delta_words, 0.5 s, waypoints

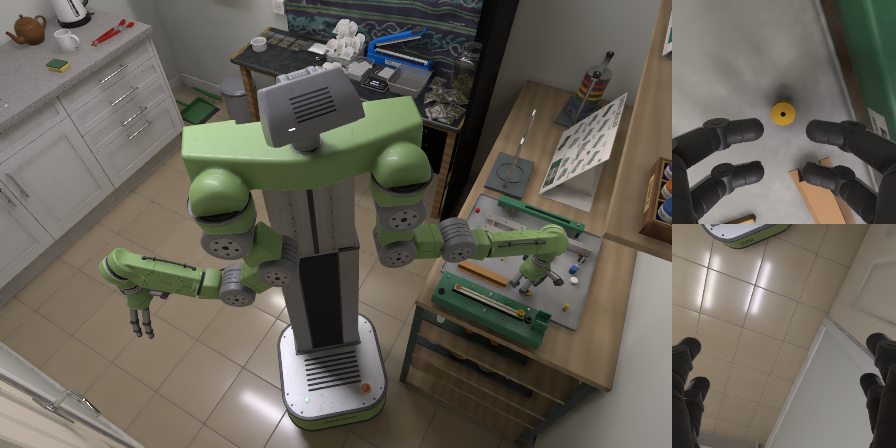R -593 1197 617, 0 100 0, -14 0 -99, 126, tips 18 -74 147, 18 74 147, -18 74 147, -18 -74 147. L 584 1302 744, -1 100 -1, -83 -1 -56, 29, tips 18 23 131, 18 -22 131, -18 -23 131, -18 22 131. Base. Camera 1341, -3 79 62, 100 4 0

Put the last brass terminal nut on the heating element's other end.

R right 0r500500500 L right 1 down 27 tipaway 1t500499500i500500500m500500500r500500500 B500500500
